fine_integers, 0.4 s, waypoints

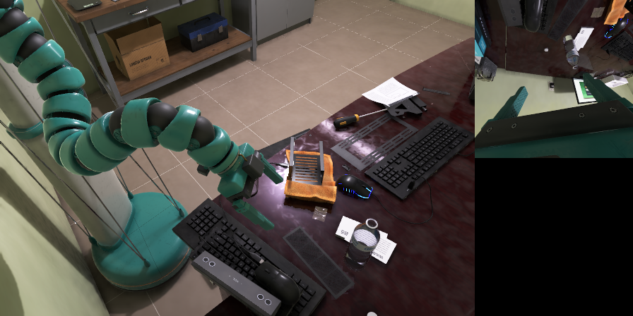R 730 -409 378, 65 -9 -75, 10 99 -3, 110. Camera 751 -797 929, -14 66 -73, 99 14 -7
73043,-40889,37785,1082,24207,-839,11000

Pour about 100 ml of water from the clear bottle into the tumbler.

80129,-36014,40765,1340,21203,-1038,11000
